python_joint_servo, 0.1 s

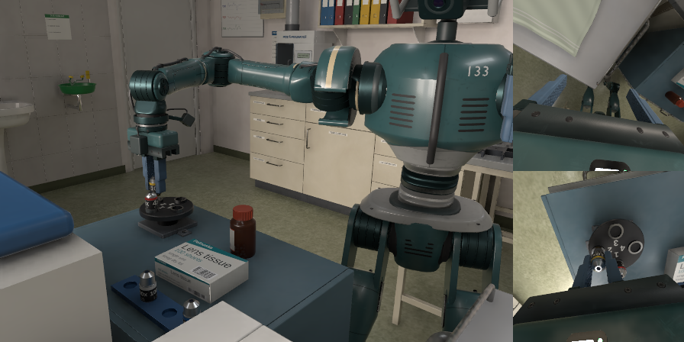R joints 58 101 -61 104 95 -85 -160, 320 -535 83, 1 0 -100, 27 96 0, 23. L joints 126 27 -105 80 -59 98 -129, 484 133 284, 0 0 -100, 0 -100 0, 110. Torso joints 428. Base. Camera 1029 -10 381, -88 -36 -30, -38 92 0
right.servo_j([1.016, 1.769, -1.069, 1.814, 1.661, -1.492, -2.798])
right.gripper.move(0.023)
left.servo_j([2.198, 0.470, -1.836, 1.398, -1.033, 1.705, -2.252])
left.gripper.move(0.110)
torso.move(0.428)
base.move(0.000, 0.000, 0.000)

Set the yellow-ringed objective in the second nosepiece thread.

right.servo_j([1.009, 1.769, -1.080, 1.819, 1.657, -1.475, -2.794])
right.gripper.move(0.018)
